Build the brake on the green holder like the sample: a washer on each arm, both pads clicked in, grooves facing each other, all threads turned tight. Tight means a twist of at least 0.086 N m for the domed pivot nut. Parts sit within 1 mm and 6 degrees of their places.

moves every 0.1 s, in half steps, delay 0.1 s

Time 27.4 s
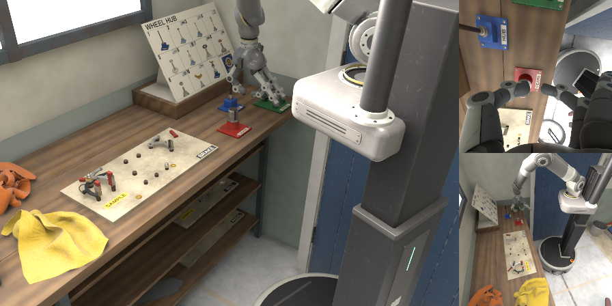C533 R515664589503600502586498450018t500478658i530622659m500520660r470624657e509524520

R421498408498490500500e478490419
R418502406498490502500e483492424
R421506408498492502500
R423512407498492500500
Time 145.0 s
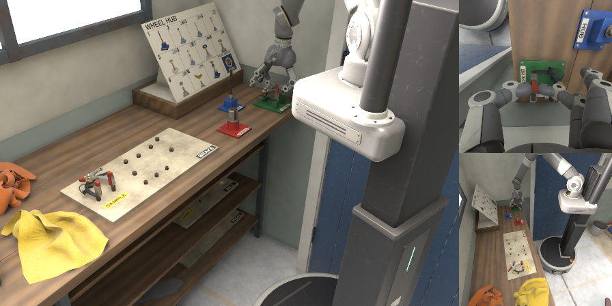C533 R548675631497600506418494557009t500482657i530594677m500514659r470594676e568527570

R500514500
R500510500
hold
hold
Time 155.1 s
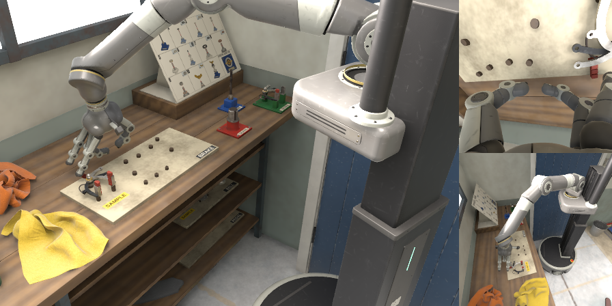C533 R413681530505597524425520437022t500476658i530624657m500521660r470625657e491558509

R500470500
R500484500
hold
hold
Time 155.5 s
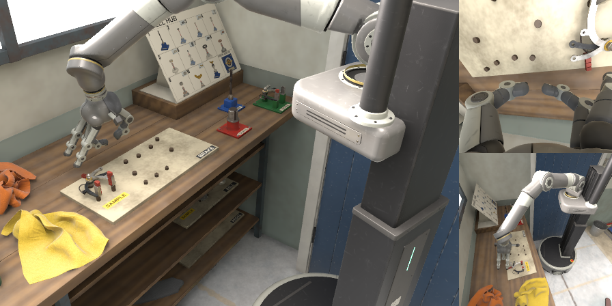C533 R413674530505597524425520437022t500476658i530624657m500521660r470625657e492553509

hold
R489504488498524500500t500499500m500499500
R479508476494550499500t500502499i500497502m500495498r500497503
R477512476490570500500t500500499i500501500m500498500r500499500
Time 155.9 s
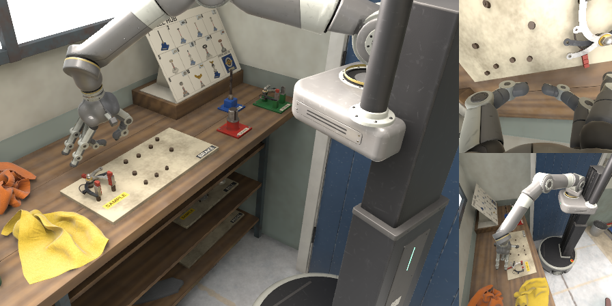C533 R411675527510597520414519452021t500476658i530623658m500520660r470624657e490560507

R482510481486586503500t500503499i500497503m500495498r500496503
R485508485487592507500t500501500i500502499m500499500r500501499
R487508484487592509500t500501501i500501499m500502501r500503497
R486508482488592511500r500506494
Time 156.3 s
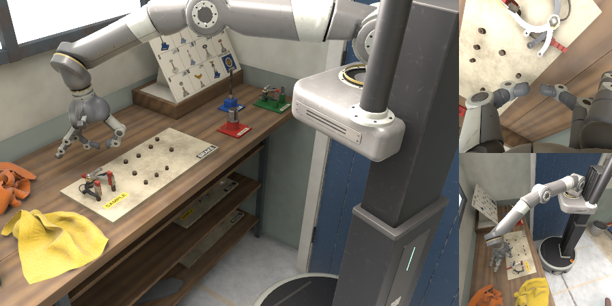C533 R407677523514599502402513517017t500477657i530624658m500518659r470620661e489573508

R486506482490592512500
R487506484492588512500r500503497
R489506484494586513500r500503497
R488508482499584515500r500503497
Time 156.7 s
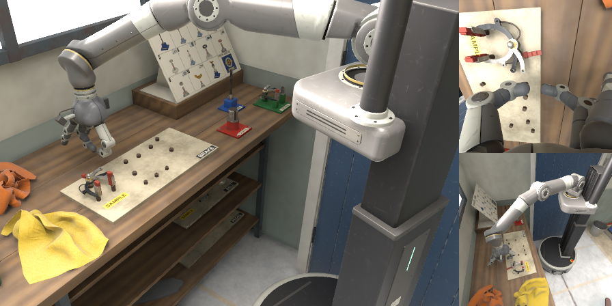C533 R404679519502600490435508575019t500478658i530624657m500520660r470618662e491566512

R488506482501584514500r500506494
R490508480501584514500e499450451
R490508480503584514500e492462418
R486506478507584513500
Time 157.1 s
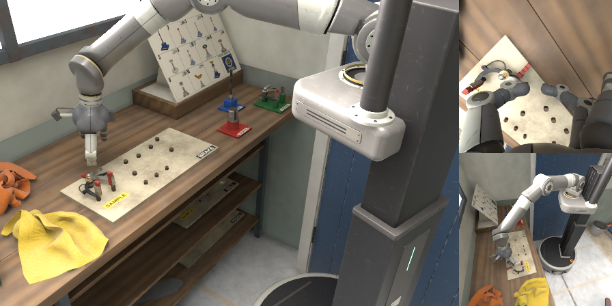C533 R401681514486599495494504600019t500478658i530624657m500520660r470619662e490556501

R483510475508582511500
R483514475508570509500
R486520478505540505500
R487520484502514502500
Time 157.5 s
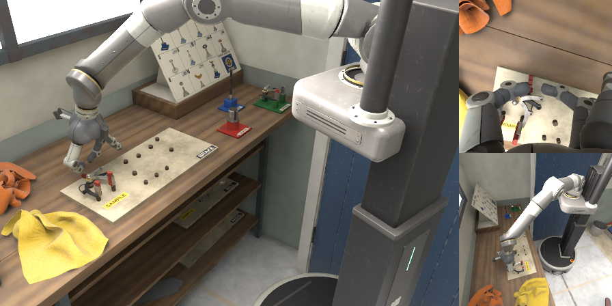C533 R398684509481598508542500591019t500478658i530624657m500520660r470619662e489559486

R495512493
hold
hold
hold
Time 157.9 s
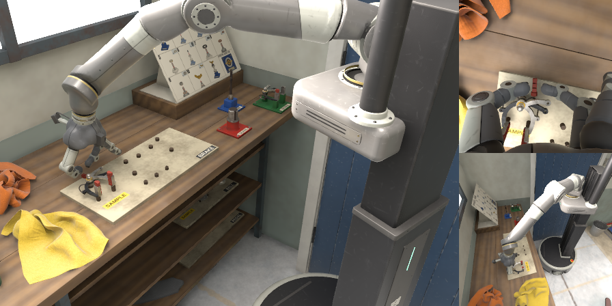C533 R397685509481598509543500590019t500478658i530624657m500520660r470619662e488561485

R500510500
R500518500
R500522500
R500518500
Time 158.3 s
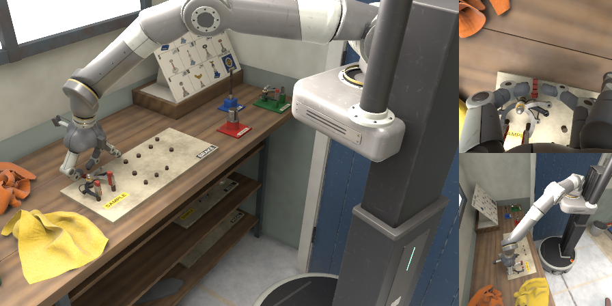C533 R397689508481598509543500590019t500478658i530624657m500520660r470619662e488563485

R502516502
R500514502
hold
Rr500506495
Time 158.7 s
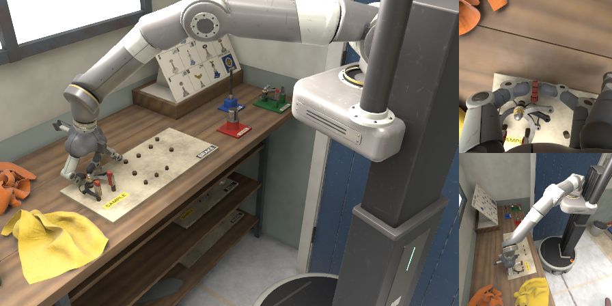C533 R397691509482598509543500590019t500478658i530624657m500520660r470620661e488566485

R502502500500500502500r500506494
Rt500504500m500496500r500505495
R500500500t500505500m500495500r500503497
Rt500505500m500495500r500502498
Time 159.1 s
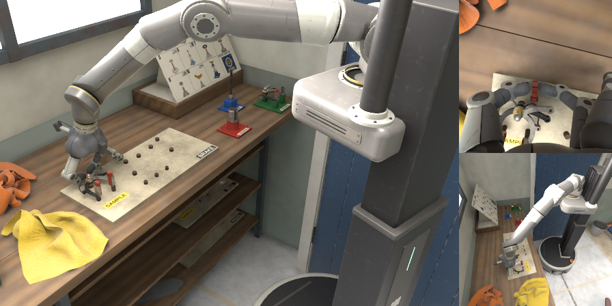C533 R397692509481598510543499590014t500480658i530624657m500517660r470622659e488566484

Rt500504500m500495500
Rt500503500m500495500
Rt500503500m500495500
Rt500504500m500495500
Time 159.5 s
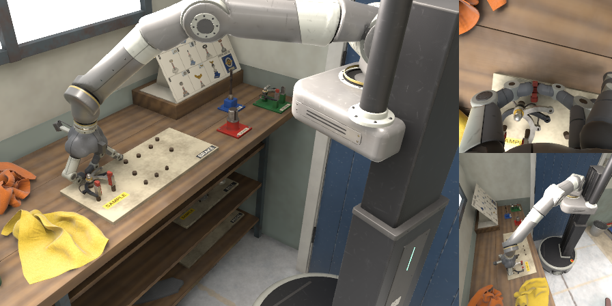C533 R397691509481598510543499590004t500484659i530624657m500512661r470622659e488566484

Rt500501498i500499501m500498498
Rt500502498i500495504m500496497r500499500
Ri500494505r500498501
Rt500503498i500493505m500495498r500498502
Rt500503499i500494505r500498501
Ri500495504m500494498r500498502
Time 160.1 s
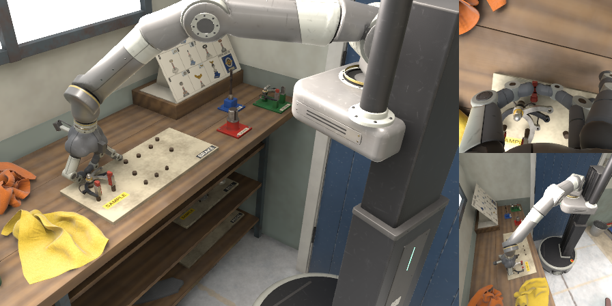C533 R397691509481598510543499590003t500485658i530619661m500511659r470619662e488565484

R500502498500500500500t500504498i500495504r500496503
R500502498507500496500i500492505m500493497r500493506
R499502496517500491500t500505497i500492505m500492496r500494504
R499500496520500490500t500506497i500492505m500491495r500497502
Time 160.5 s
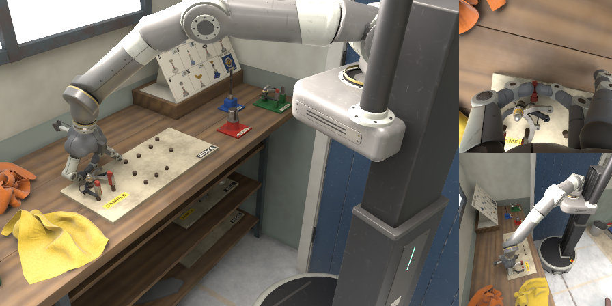C533 R397691509482598513543496590002t500485658i530612667m500511660r470616664e488567483

R497500496520500490500i500493504m500490495r500498502
R491500504513500493500i500493504r500493504
R485500509t500507496i500494503m500489494r500494504
R489502508t500506497i500494503m500490495r500498502
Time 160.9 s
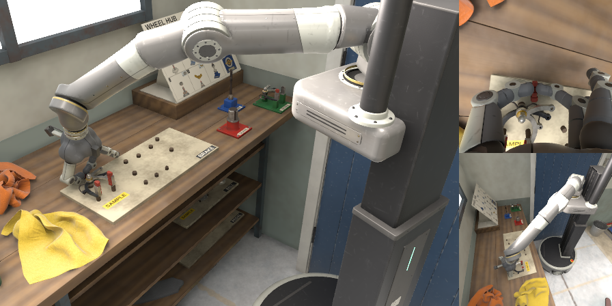C533 R395691509489596526542481589002t500485658i530602673m500511660r470608670e488577477

Rt500504498i500494503m500493497r500503498
Rt500505498m500492496
Rr500500499
R500500500t500506497m500490494r500498501
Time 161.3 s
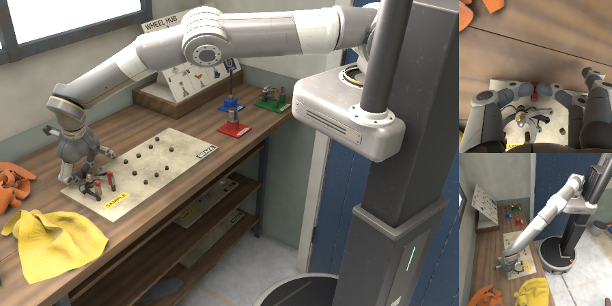C533 R395691510489596526542481589002t500485658i530596676m500511660r470607671e488577478

R500494500t500507496m500489493r500496502
R500484500m500488493r500494503
R500472500
R500464500t500505497i500499501m500492495r500495503
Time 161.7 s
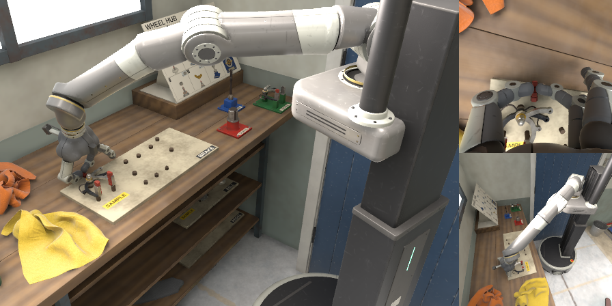C533 R395689510489596526542481589002t500485658i530595676m500511660r470603672e488575477

R502454500500502500500t500503498m500495497r500495502
R506440497500504500500i500501500r500497501
R522430489498514502500i500502499
R543428481496524503500
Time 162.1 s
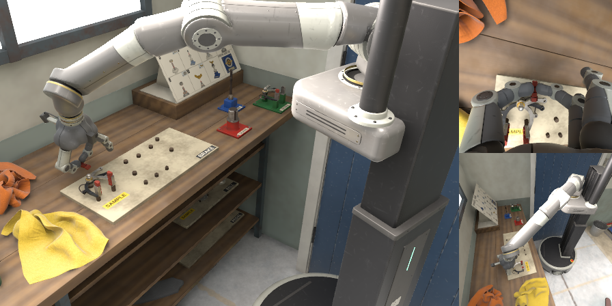C533 R396677509489596526545482587002t500485658i530595676m500511660r470597675e489561474

R570448470494534503500m500494497
R592474460493540504500t500505498m500492496r500499500
R605492453493542504500t500505497i500499500m500491495r500498501
R607502453495544505500t500506496m500490494
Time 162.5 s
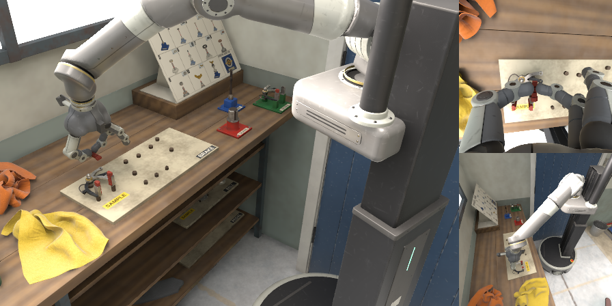C533 R412668502492597523567488573002t500485658i530597676m500511660r470596675e497542462

R603520455495546505500t500507496i500498500m500489493
R594538461495544505500
R564560473497534505500m500488493r500499500
R536576485498524502500
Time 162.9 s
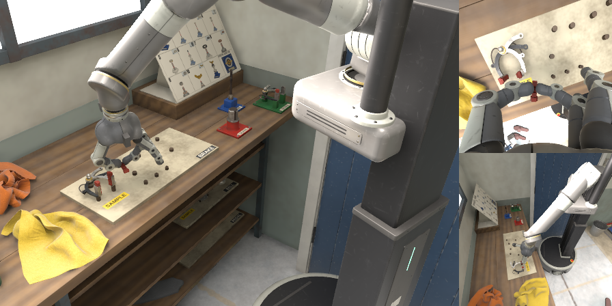C533 R434674492494598521588495547002t500485658i530594676m500511660r470595676e503537452

R515574493500514500500
R504560497
R504542499
R502528502498500500500t500506496i500500501m500490494
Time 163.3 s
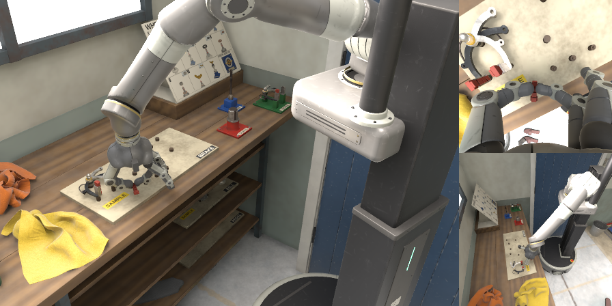C533 R437689491495597522592496539002t500485658i530594676m500510660r470594676e500547450

R500514500t500504498m500494497r500499501
R500506500t500503498m500495497r500501500
Rt500504498m500493496
Rm500492496
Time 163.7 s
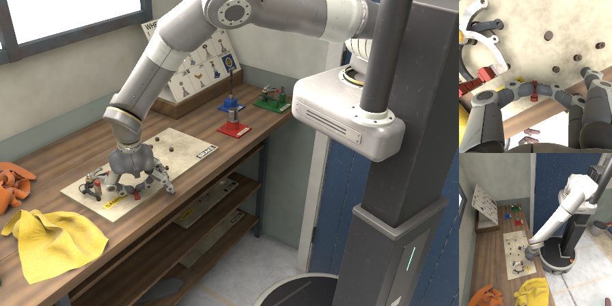C533 R437691491495598521592496539002t500485658i530595676m500511660r470595676e499548451

Rm500493496
Rt500501500m500497499
Rt500499500m500501500
Rt500498500m500502500
Rt500496500m500504500
Rt500495500m500505500
R502500500500500502500t500494500i500512494m500508500r500514493
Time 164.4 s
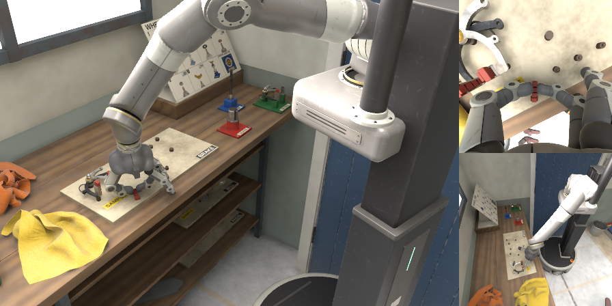C533 R437691491495598521592496539007t500483658i530595676m500513660r470596676e499548451

Ri500516491m500506500r500516491
Ri500526483r500523485
R500500502t500499500i500519486r500516488
Ri500512490r500512491
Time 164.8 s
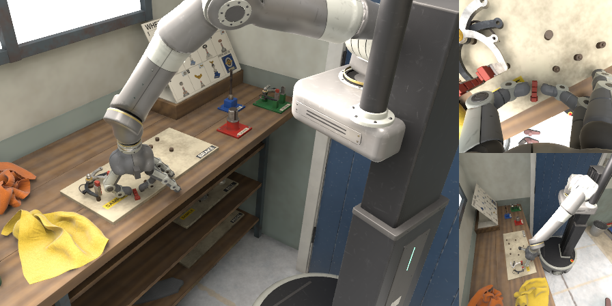C533 R437691491495598521592497539019t500478658i530620661m500520660r470618662e499548451

Ri500504496r500506495
Ri500505496
Ri500505496
R500498500i500505496r500503497
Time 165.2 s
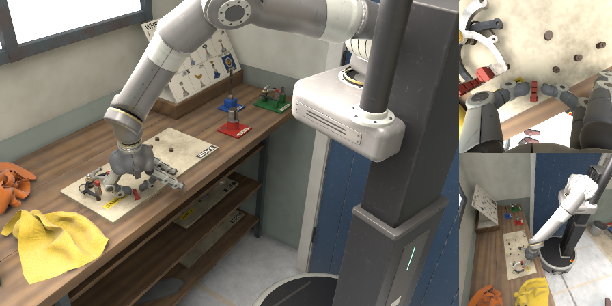C533 R437691491494598521592497539019t500478658i530622660m500520660r470621660e499548451

R500482500i500503497
R500466498502500500500t500499500m500501500
R504458491511500502500i500502498
R507462484522498506500i500504496m500501500
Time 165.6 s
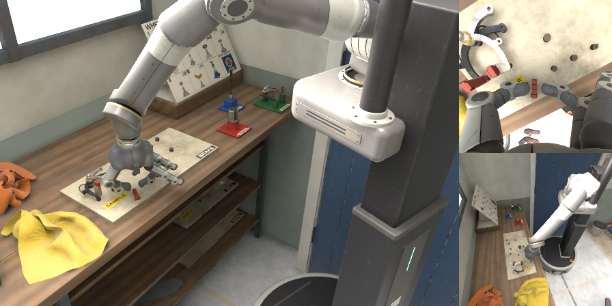C533 R437686491494597523592496539020t500477658i530622660m500520660r470622660e501546450

R510478480534496510500t500499500i500504496m500501500e553528394
R510496478541496512500
R506510478537496513500i500504496
R505520483527498511500i500503497
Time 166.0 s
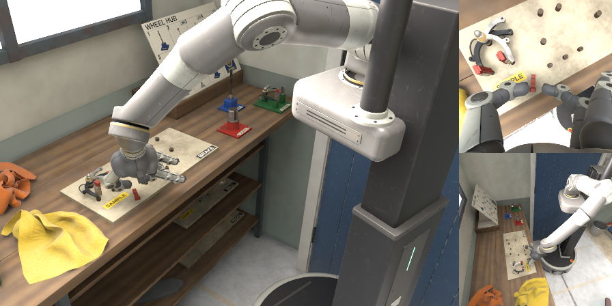C533 R439683486485586548591493541021t500477658i530622660m500522660r470622660e515555424

R504520489515498505500
hold
R500502502502500502500
hold
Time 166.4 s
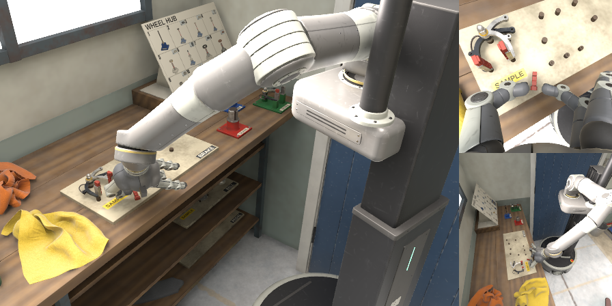C533 R439686485482582554591493541021t500476658i530621660m500522660r470622660e519562418

Ri500503497
R502506500
R502514500
R500518500500502500500i500503497
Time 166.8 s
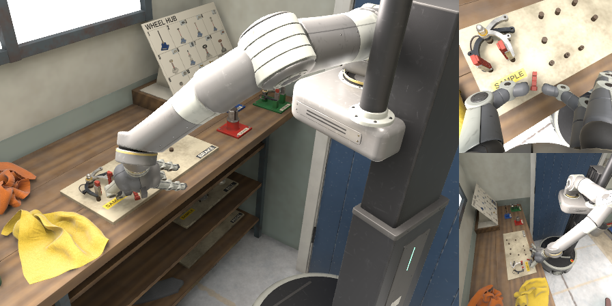C533 R440687485482582554591493541022t500476658i530620661m500522660r470622660e519563418

R500520502
R500518502
R500514500i500503497
R502510500
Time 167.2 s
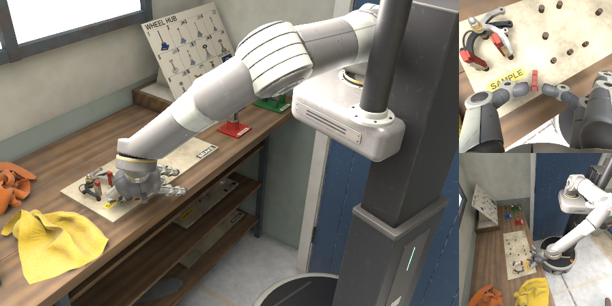C533 R439691485483582554592493540022t500476658i530619662m500522660r470622660e518567418

Ri500503497
Ri500503497
Ri500507494m500499500r500503497
Rt500505500i500508493m500495500
hold
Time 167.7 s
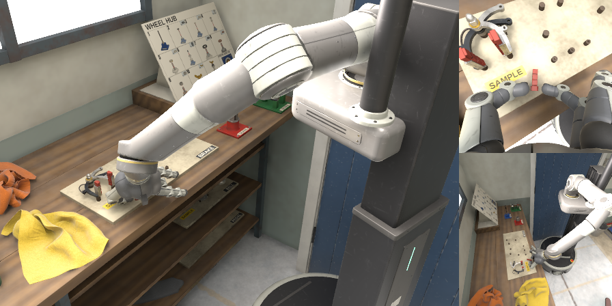C533 R440691485483582554592493540021t500477657i530619662m500521660r470622660e518568418

Rm500495500r500503497
Rt500503500m500495500
Rt500503500m500495500
Rm500495500
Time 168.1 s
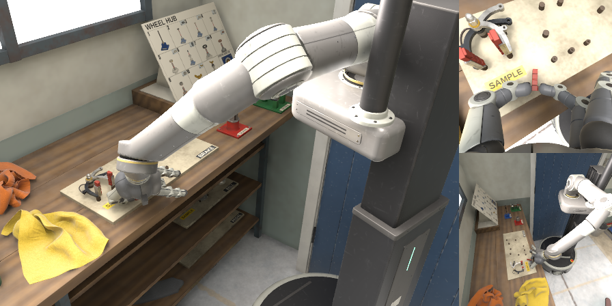C533 R440692485483582554592493540011t500481657i530621660m500516660r470621660e518568418

Rt500504500m500498500
Rt500501499i500503497m500497498r500503497
Rt500501498i500500499m500495497r500501499
Rt500503498i500499501m500493497r500499500
Ri500498502r500498501
